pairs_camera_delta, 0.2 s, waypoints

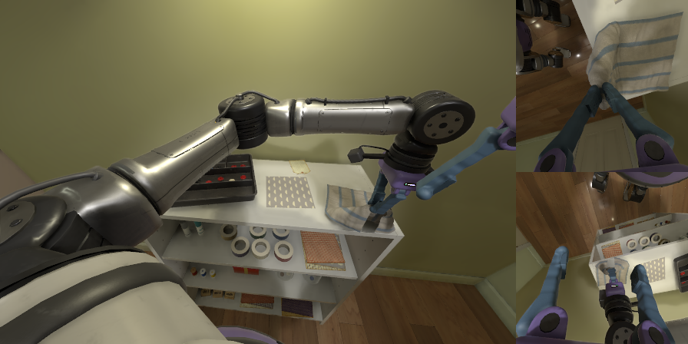R 261 41 196, 0 79 62, -80 -37 47, 100. L 277 78 405, 0 79 61, 22 -60 77, 2. Camera 416, 0 -79 -62

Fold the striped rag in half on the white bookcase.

R: position x=+0 y=+0 z=+0 | L: position x=+14 y=-31 z=+22 rotation rx=-0.9 ry=+1.7 rz=+1.0 grip=-1
